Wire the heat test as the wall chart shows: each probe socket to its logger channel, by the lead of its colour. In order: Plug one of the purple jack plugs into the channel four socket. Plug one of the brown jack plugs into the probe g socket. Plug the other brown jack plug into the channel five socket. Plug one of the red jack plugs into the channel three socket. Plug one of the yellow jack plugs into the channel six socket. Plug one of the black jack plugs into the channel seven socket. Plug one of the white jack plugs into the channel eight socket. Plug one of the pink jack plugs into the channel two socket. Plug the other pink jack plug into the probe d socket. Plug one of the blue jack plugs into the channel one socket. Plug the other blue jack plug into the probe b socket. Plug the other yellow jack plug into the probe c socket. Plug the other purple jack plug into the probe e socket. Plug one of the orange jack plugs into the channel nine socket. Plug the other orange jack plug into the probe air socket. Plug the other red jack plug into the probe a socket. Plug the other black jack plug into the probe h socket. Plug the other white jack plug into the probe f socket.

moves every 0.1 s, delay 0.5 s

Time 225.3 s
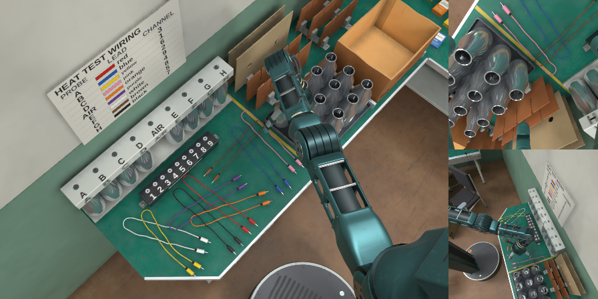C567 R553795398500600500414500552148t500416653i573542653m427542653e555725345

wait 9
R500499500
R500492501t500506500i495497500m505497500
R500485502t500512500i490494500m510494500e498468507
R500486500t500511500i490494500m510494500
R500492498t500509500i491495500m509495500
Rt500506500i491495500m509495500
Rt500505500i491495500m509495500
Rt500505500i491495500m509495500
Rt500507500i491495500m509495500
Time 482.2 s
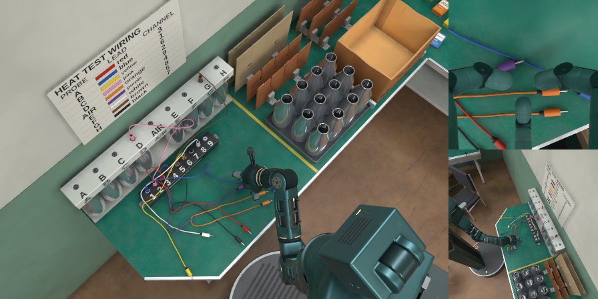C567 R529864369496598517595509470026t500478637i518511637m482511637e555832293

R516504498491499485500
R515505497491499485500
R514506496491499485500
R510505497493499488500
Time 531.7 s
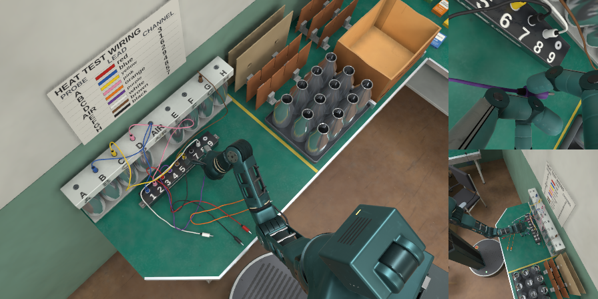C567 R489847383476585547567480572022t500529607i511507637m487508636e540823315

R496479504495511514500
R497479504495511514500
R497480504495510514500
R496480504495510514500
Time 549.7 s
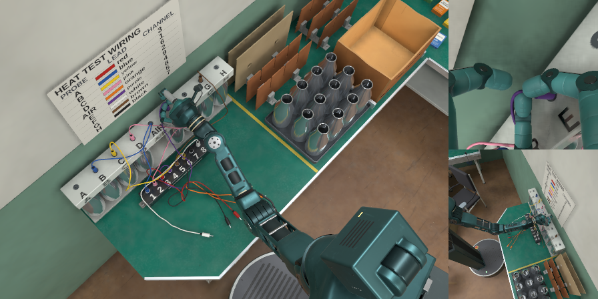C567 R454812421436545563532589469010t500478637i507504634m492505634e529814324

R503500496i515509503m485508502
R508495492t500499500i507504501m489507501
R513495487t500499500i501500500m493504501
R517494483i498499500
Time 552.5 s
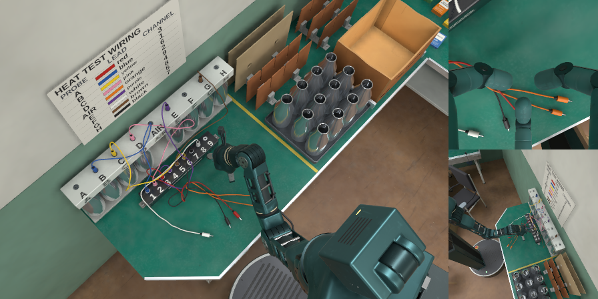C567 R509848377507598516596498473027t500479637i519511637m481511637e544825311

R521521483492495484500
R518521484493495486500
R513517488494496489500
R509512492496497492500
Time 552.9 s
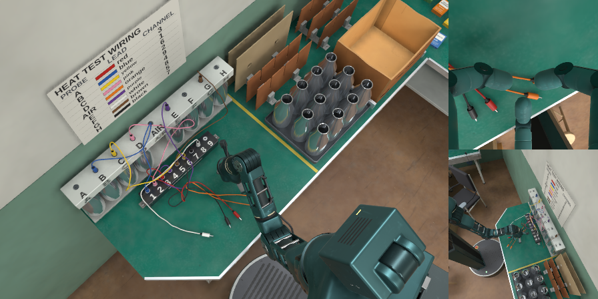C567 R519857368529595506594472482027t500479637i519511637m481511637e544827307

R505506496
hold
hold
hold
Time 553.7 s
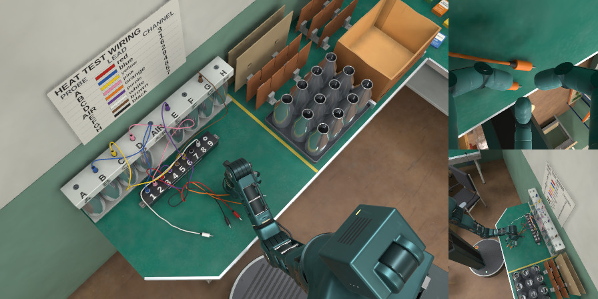C567 R531868359554584498584446496027t500479637i519511637m481511637e544828304

Rt500520487
Rt500519485
Rt500517484
Rt500515484
Rt500514485
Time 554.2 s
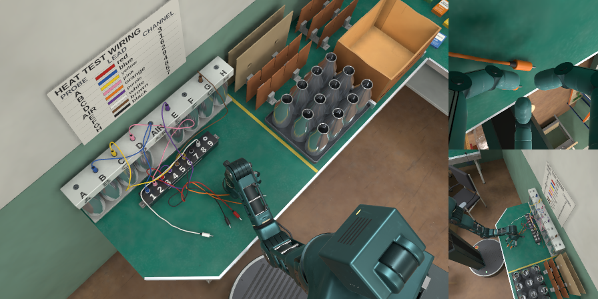C567 R531868359554584498584446496017t500493639i519511637m481511637e544828304

Rt500510489
hold
Rt500502498
R500501500
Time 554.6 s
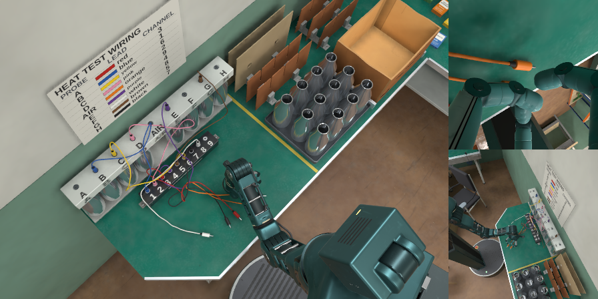C567 R531868359554584498584446496024t500517619i519511637m481511637e544828304

R502507500
R503514500499500499500
R503518501
R503519501500499500500
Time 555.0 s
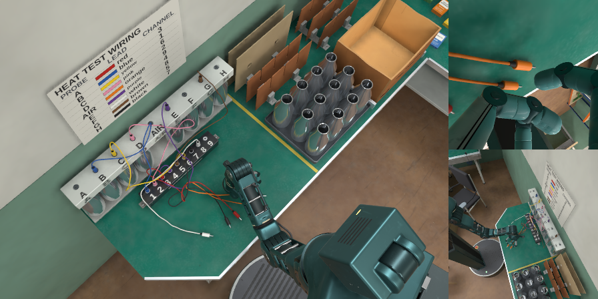C567 R531868359554584498584446496032t500529606i519511637m481511637e544828304

R502517500t500500499
R501513500
R500507500
R500502500
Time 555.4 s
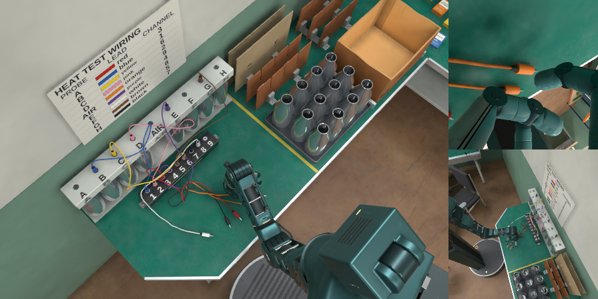C567 R531872359555584497584445497032t500529607i519511637m481511637e544828303

Rt500500501
hold
hold
Ri493496502m507496502
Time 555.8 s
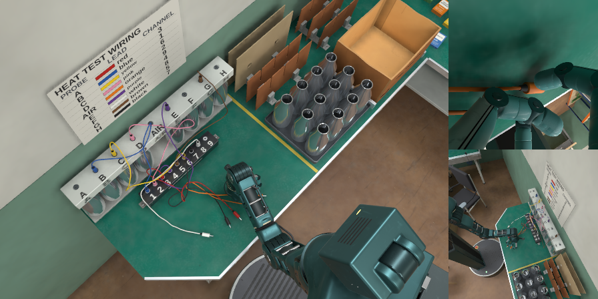C567 R532879360555584498584445497032t500530606i519511637m481511637e545829302

Rt500500498i491495499
Ri488493492m507496502
Ri489494491m508495500
Ri492495492m513493490
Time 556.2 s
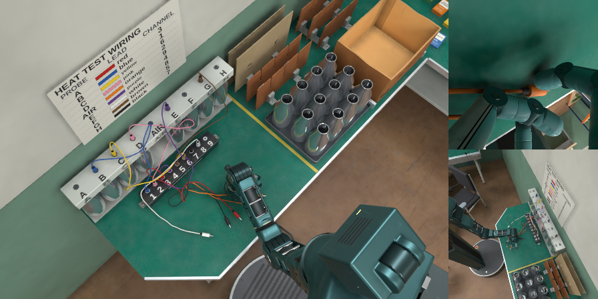C567 R532879360555584498584445497032t500529607i519511637m481511637e545829302

Rt500500501
Rt500500502i493496494
hold
hold
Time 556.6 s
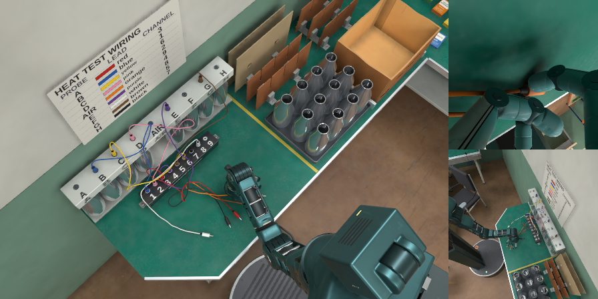C567 R532879359555584498584445497024t500530605i511507635m485509639e545829302

R499493501t500500498
R499483501t500499497
R500480501
R500482500
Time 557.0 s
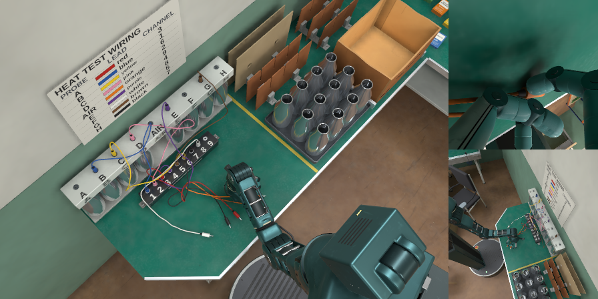C567 R532879359555584498584445497024t500529606i512507634m485509638e545829302

R500489500
hold
R500500500
hold
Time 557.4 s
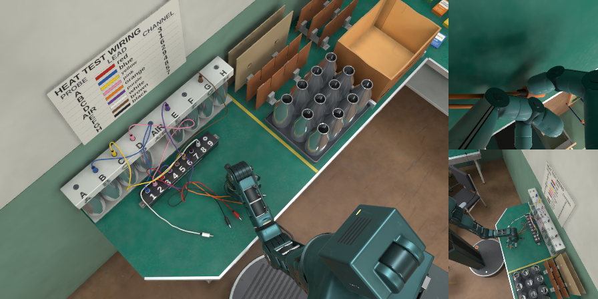C567 R532874360554584498584445497023t500529604i512507634m486508638e545829303

hold
R500499500e499503501
Re499507502
Re498511503
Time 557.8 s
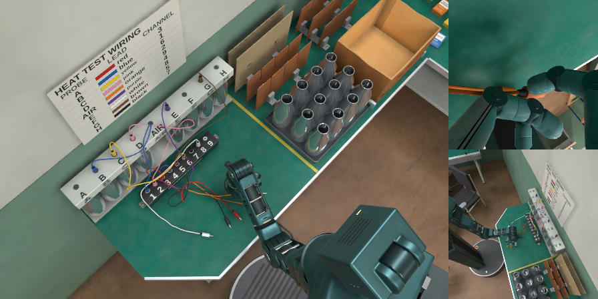C567 R532871360555584498584445497023t500529604i512507634m486508638e544828303

R500500500e498511503
R500501500e499509502
hold
hold
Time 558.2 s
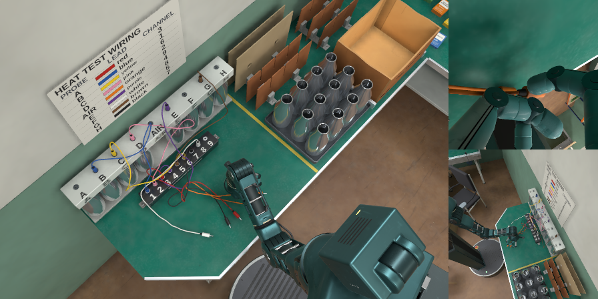C567 R532870360555584498584445497023t500528604i512507634m486508638e544830304

hold
R500500500
hold
R500499500
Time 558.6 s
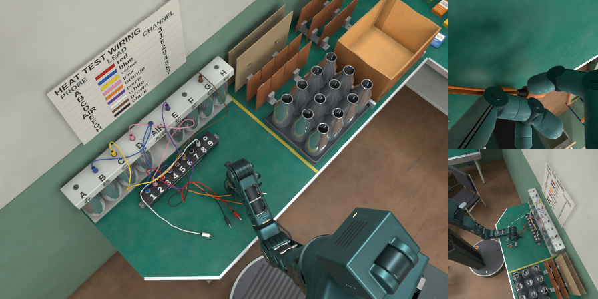C567 R532871360555584498584445497023t500529604i512507634m486508638e544833304

R499494502501501503500
R497489505502502506500
R496487510503503511500
R494487515504503515500
R493488518504503516500
R493489519504503516500
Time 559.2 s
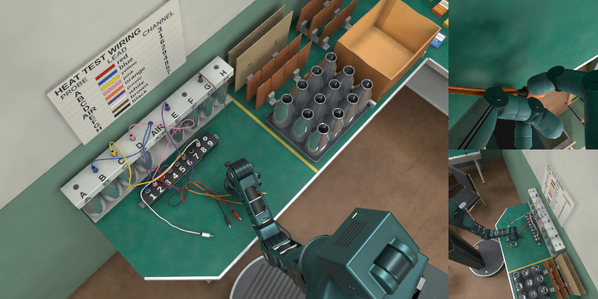C567 R532870360554584498584446497023t500528604i512507634m486508638e544833305

R493490520505503517500
R493491521505503517500
R493491521505503517500
R493491520505504517500
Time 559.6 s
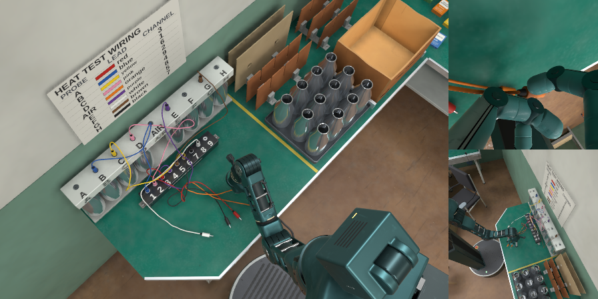C567 R529865365538593500592462491023t500529604i512507634m486508638e546832308

R493492520505504517500
R494492520505503517500
R494492520505503517500
R493492520505503517500
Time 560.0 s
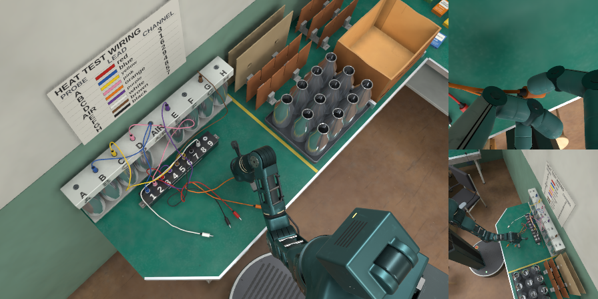C567 R525860375510599507598491484023t500528604i512507634m486508638e550831311

R493492519505504517500
R494492519505504517500
R493492518505504517500
R492492518505504517500
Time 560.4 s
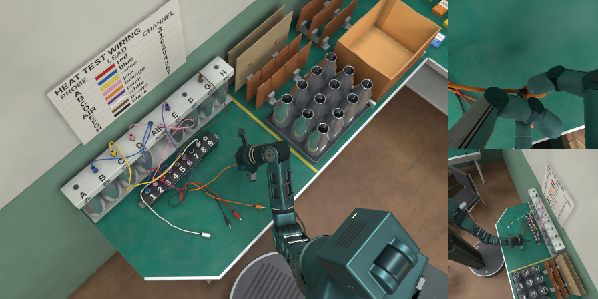C567 R522857383488598513597514479023t500529604i512507634m486508638e553831313

R491494517505504517500
R490495516505504517500
R489496515504505516500
R488497514504505516500
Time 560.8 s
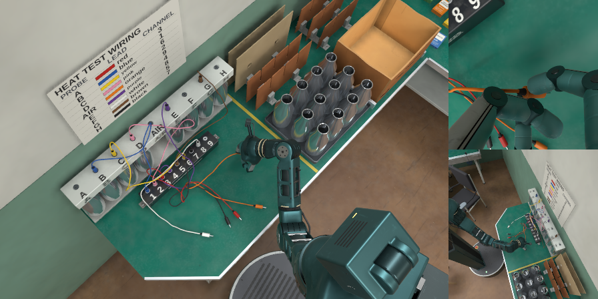C567 R517852393462590522587543476023t500529604i512507634m486508638e556831314

R485498513504505517500
R482500511504505517500
R479502510503506517500
R477504509503507517500
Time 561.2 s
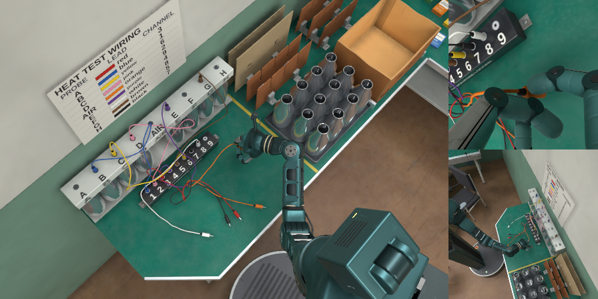C567 R513850400444577530573563474023t500528604i512507634m486508638e558831314

R474507509502507516500
R472509509501507514500
R473510510500506509500
R474511511500503504500
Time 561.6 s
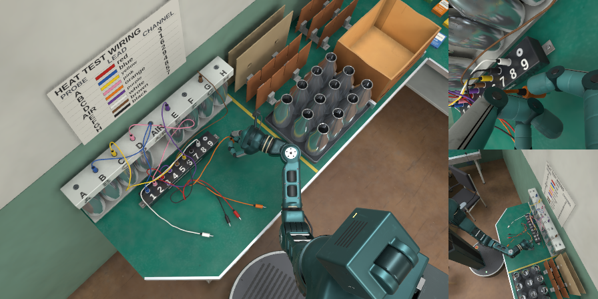C567 R505849406429559539553581473023t500529604i512507635m486508638e556831313

R479510510500501502500
R484508508
R490507505
R494506503
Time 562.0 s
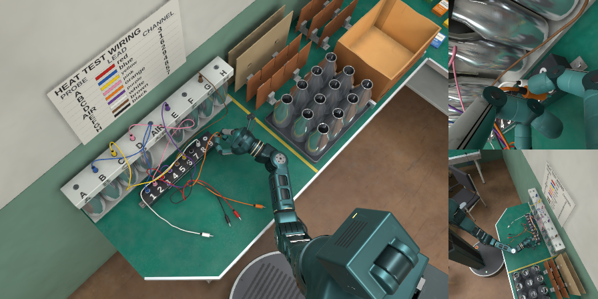C567 R494852410422542547531590470022t500528604i513507635m487508637e552830314

hold
R499501500
hold
R500500500
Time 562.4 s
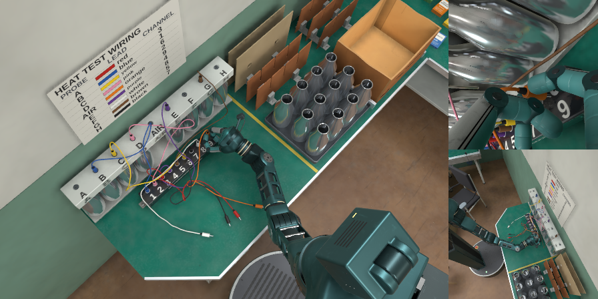C567 R485856415422540549528591470023t500529604i513507635m487508637e548826321

hold
R500501501
R500503502
R499504502
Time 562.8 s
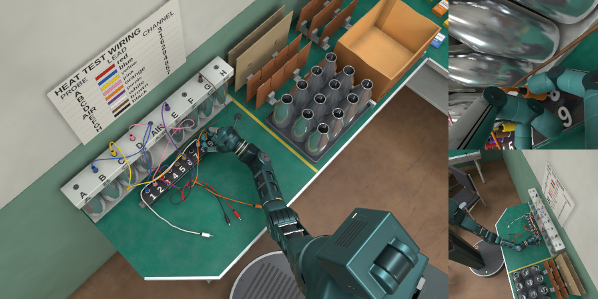C567 R484857415422540549528591470023t500529604i513507635m487508637e547826322

R500504501
R500505498
R500505497
R499506497
R499507497
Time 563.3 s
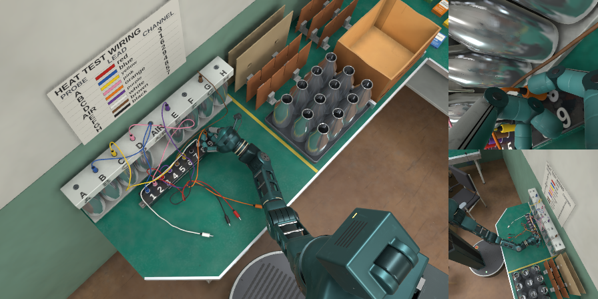C567 R484858416422540549528591470023t500528604i513507635m487508637e547825324

R499508498
R500509498
hold
R500506499
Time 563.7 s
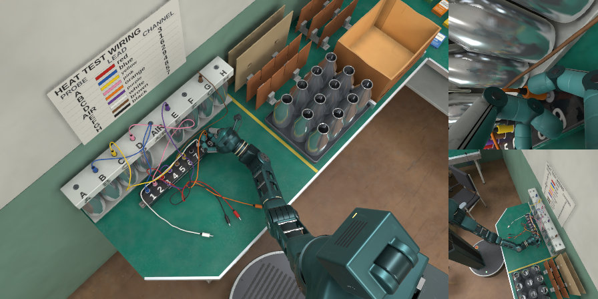C567 R484860415422540549528591470022t500529604i513507635m488507636e547824324

Rt500500499
hold
Ri493496495m508496495
R501503499t500500501i497498498m503498498
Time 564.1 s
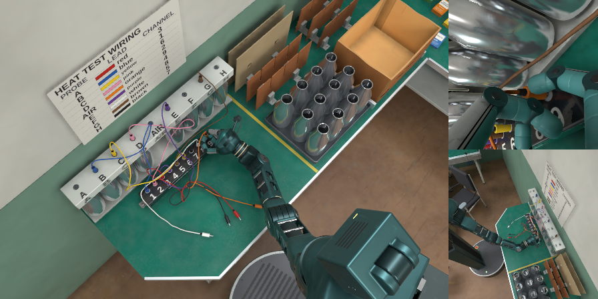C567 R484861415422539549527592471021t500528604i513507635m488507635e547824325

R501500498500500499500i501500500m499500500
R502497497502500494500t500499501
R503493496504500490500t500498501i502501500m499501500
R505490496503500492500t500497502m498501500
R505489496t500487512i505503500m496502500
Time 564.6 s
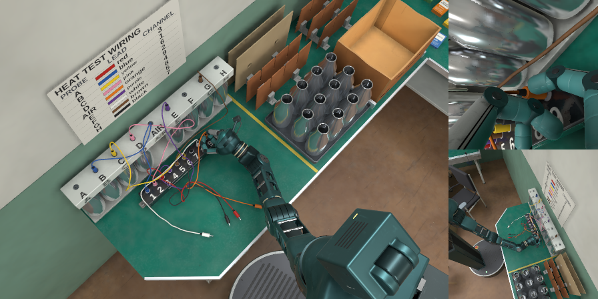C567 R484861415422539549528591471021t500528603i513507635m488507635e547824325

R502491499t500469523i510506500m491505500
R497493502t500466524i509505501m492505501
R494495504t500470518i505503501m495503501
R494499504t500480510i500500501m500500501
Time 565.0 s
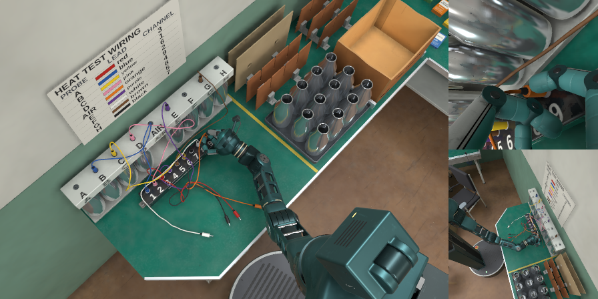C567 R485859414426545550537589474023t500527604i514508636m486508636e548828319

R496500502t500488505i497498500m502499500
Ri496498500m503498500
Rt500497501i496498500
R500500500
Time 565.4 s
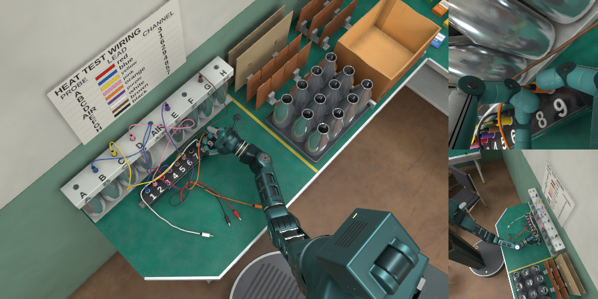C567 R485856414427546550538589474020t500496628i523513636m479512636e548828318

Rt500499501i498499501m502499501
Ri498499501m502499501
Ri497498500m503498500
Ri497498500m503498500
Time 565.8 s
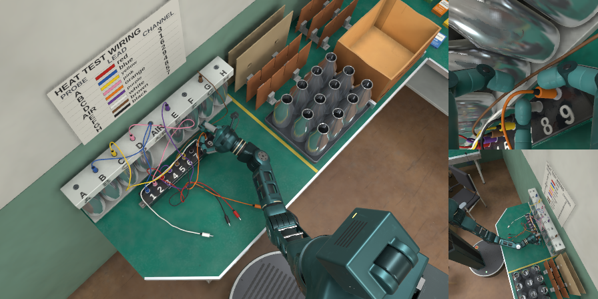C567 R484856414427546550538589474028t500480635i521512636m480511636e547828319

Ri497498499m503498499
Ri497498499m503498499
Ri497498499m504498499
Ri497498499
Ri497498499m503498499
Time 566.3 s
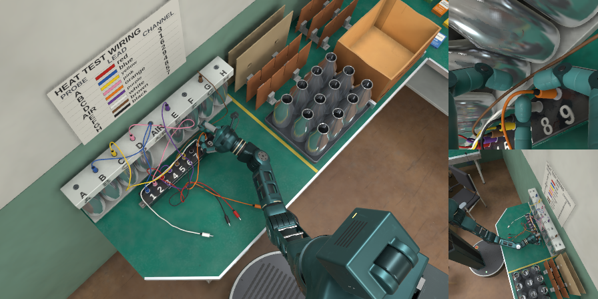C567 R484856415427546550538589474023t500479637i517510637m483510637e547827319

Ri497498499m504498499
Ri497498499m504498498
Ri497498499m504498498
Ri497498499m504498498
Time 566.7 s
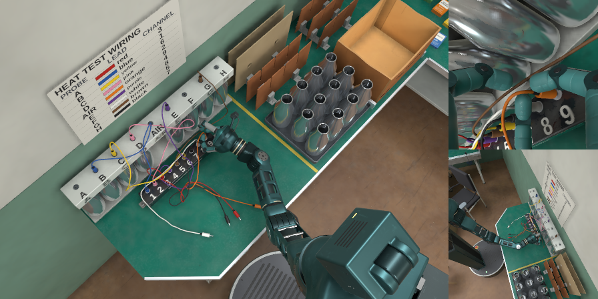C567 R484856415427546550538589474018t500479637i513508636m487507636e547827319

Ri497498499
R500503500i497498498m504498498
R500509500i496498498
R500514500
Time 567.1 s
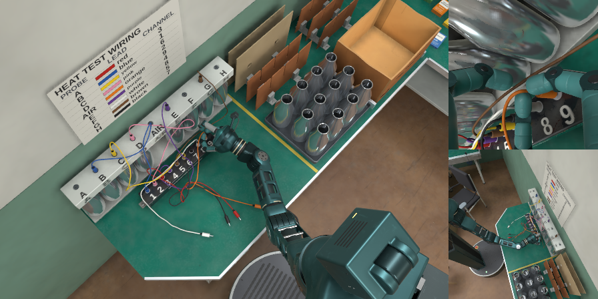C567 R484856414427546550538589474012t500479637i510506635m491505635e547827319

R500517499500501500500m504498498
R499519499
R499519500
R499516501
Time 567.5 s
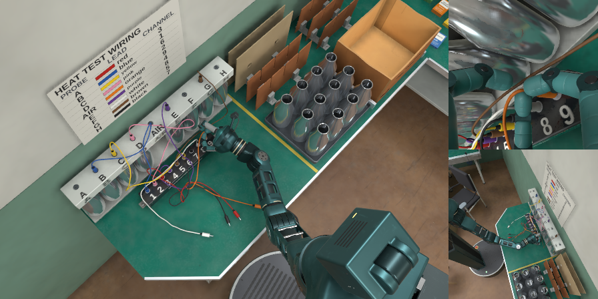C567 R483856415427546550538589474010t500479637i508505634m493504634e547827320

R500516500m502499500
R500513500
R500507500
R500504500
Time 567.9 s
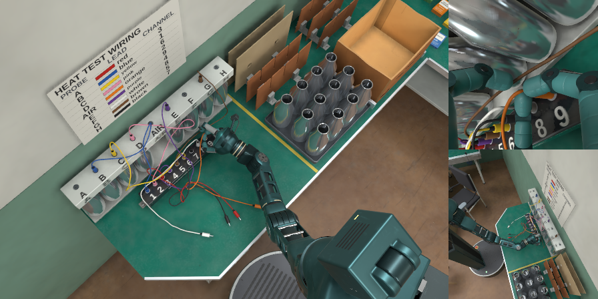C567 R483859415426544551536590476009t500479637i508505634m493504633e547826322

Rm502499499
R500505499
hold
Ri497498499
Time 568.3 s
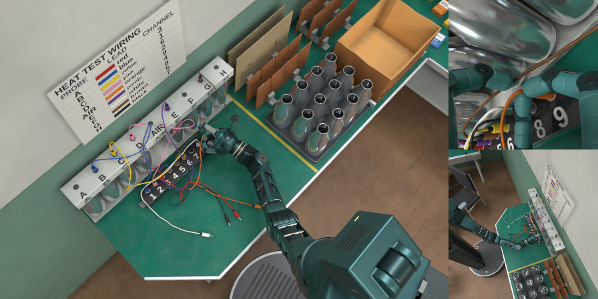C567 R483859415427544551537590475009t500479637i508505634m493504633e547826321

Rt500503500i508504503m492505503
R500503499t500499500i513507503m486508503
R501501499t500499500i515508503m485509503
R507495495500499500500i507504501m492505501
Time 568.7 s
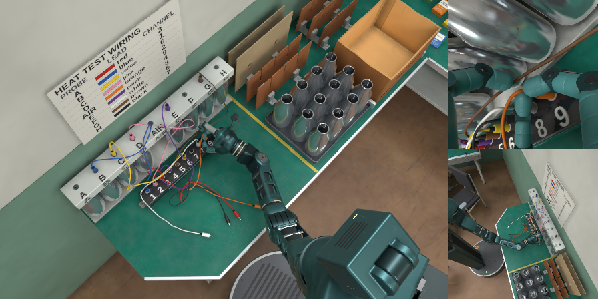C567 R484858415427545551537589475009t500479637i508505634m493504634e547827320

R516493489500499499500i501500500m499501500
R521493484499497495500m502499500
R522495482498495491500
R520499482497494487500i499499500m502499500
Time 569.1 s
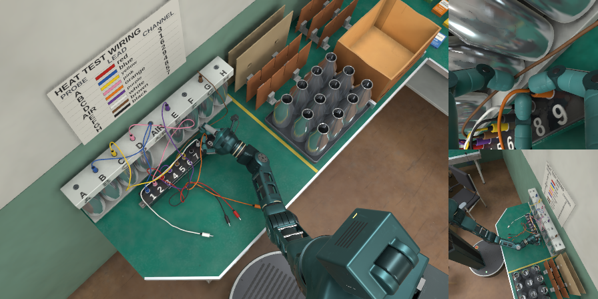C567 R484859414427546551537589474026t500479637i518510637m482511636e547827319

R518502482495493485500
R517503482494494484500
R516504480494494483500
R515504479493495483500
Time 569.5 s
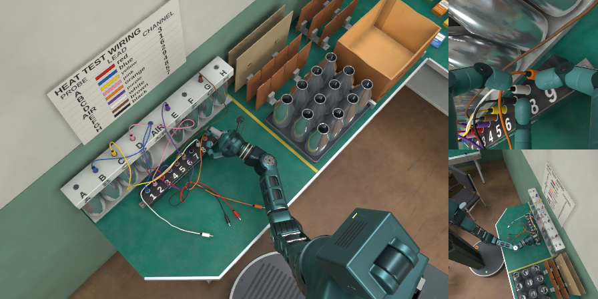C567 R492856408428552547545586475028t500479637i519511637m481511637e552831312

R515504479493496483500
R514504479493496483500
R514503479493497483500
R514503478493497483500
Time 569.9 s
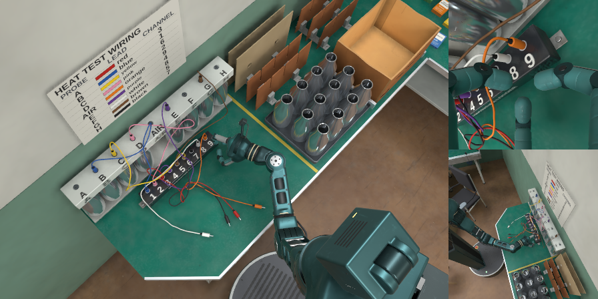C567 R500858399439571536567570474026t500479637i519511637m482511636e554833308

R514503477493497482500
R513502477493498482500
R512502477493498483500
R512502477493498483500
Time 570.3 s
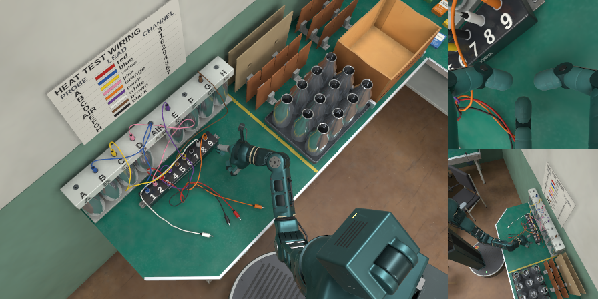C567 R507860389458587525583548472026t500479637i518511637m482511636e554834306

R513502477493498483500
R513502476493499483500
R512502476493499482500
R512502476493499482500
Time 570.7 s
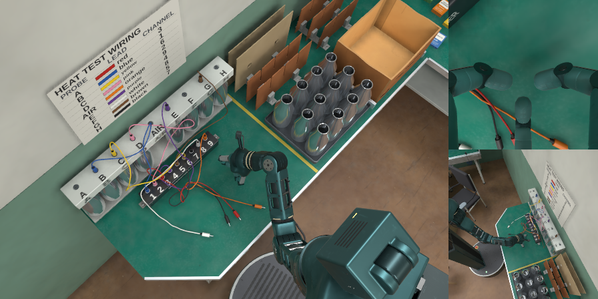C567 R514862379482597514593521471026t500479637i518511637m482511636e552834305

R512503476493499483500
R512505477493499483500
R512506478493499482500
R511508479493499483500
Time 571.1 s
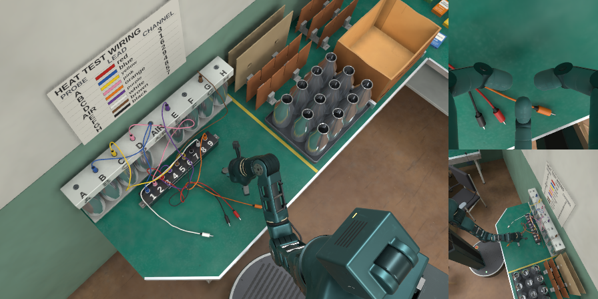C567 R520863368509600504596493472026t500479637i518511637m482511636e549834304

R510509481493499484500
R508508486495499487500
R505506491497499491500
R503504495498500496500
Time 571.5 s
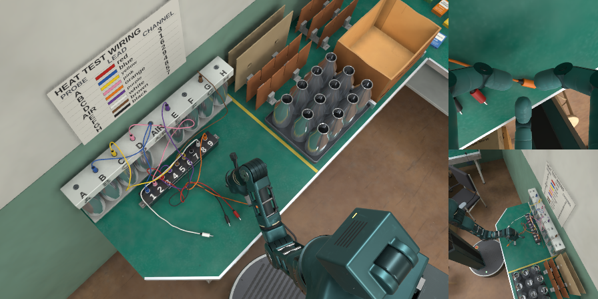C567 R526864357535594495591465476026t500479637i518511637m482511636e546834302

R501501499499500499500
hold
hold
Rt500502505
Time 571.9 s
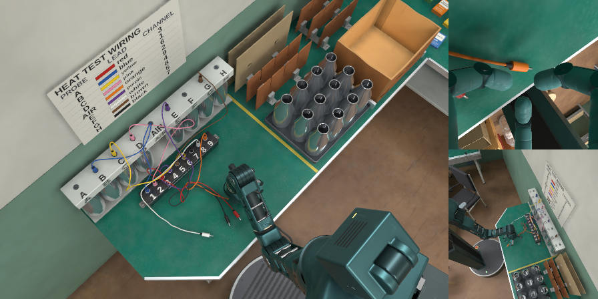C567 R530868351552584488582446481026t500479637i518511637m482511636e545835301

Rt500507508
Rt500512503
Rt500520491
Rt500521488
Rt500520487
